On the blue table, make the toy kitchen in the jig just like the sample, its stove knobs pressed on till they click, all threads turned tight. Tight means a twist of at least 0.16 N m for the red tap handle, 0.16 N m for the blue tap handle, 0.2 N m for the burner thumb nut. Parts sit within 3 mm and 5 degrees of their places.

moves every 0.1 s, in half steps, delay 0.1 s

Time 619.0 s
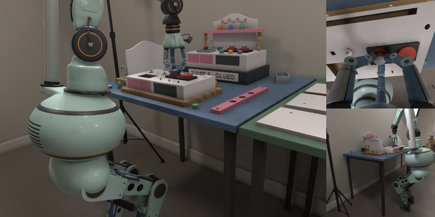C519 R512548513500600499512499401020t500479646i514509646m487510646e454424494

R499498501500530500500i474485482m524481481
R500498500500516500500t500524486i471485479m524478479
R500498500500510500500t500527485i468484476m526476476
R500498500500508500500t500529483i466484474m528474474
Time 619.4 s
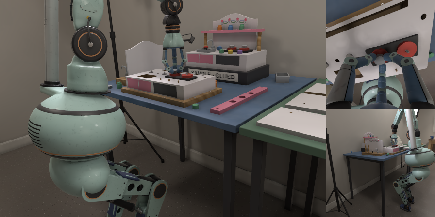C519 R512549513500600500492500400019t500480646i515507646m489512646e453424494

R500498500500508500500m527474474
R500498500500508500500i466485474m526473474
R500498500500508500500i465486474
hold
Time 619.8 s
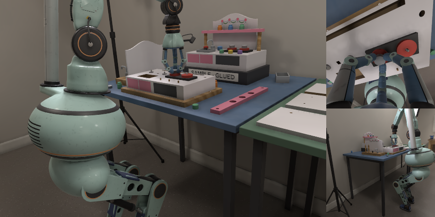C519 R512549513500600500487500401019t500480646i515506646m490512645e454424494

R500498500500504500500m525471474
R500498500500504500500
R499498501500504500500
R499498501500504500500i465487474m524470474
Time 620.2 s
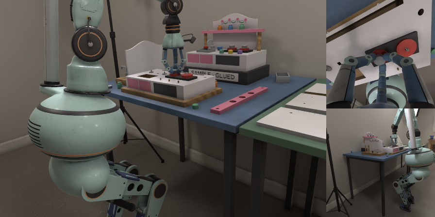C519 R512549513500600500484500401019t500480646i515506646m489512646e453424494

R500498500500504500500
R500498500500506500500
Rt501529482i465488474m524469474
R499498501500504500500
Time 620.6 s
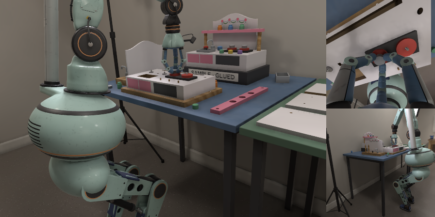C519 R512549513500600500482500402019t500480646i515506646m489512646e453424494

R499498501499504499500
R500498500499504499500i465489475m523468474
R500498500500504500500
R500498500500504500500
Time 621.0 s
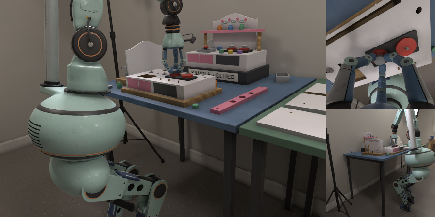C519 R512549513500600500480500402019t500480646i514508646m489512646e453423494

R499498501500506500500
hold
R500500500500498500500
Rt501529482m523467474
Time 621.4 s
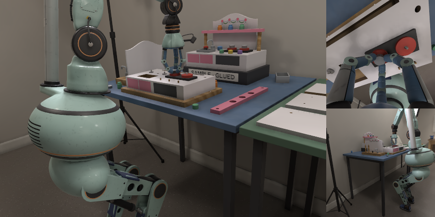C519 R512549513500600500478500403019t500480646i513509646m488511646e453423494

hold
Rt501530482i468487477
hold
Rt500516492i483493490m517485488
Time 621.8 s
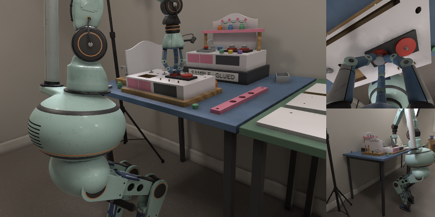C519 R512549512500600500480500402019t500480646i512509645m487510646e453424494

Rt500500499i499500500m501500500
Rt500498500i502501500m498501500
Rt500496500i503502500m496501500
Rt500493500i507504500m491503500
Rt500493500i509504500m489502500
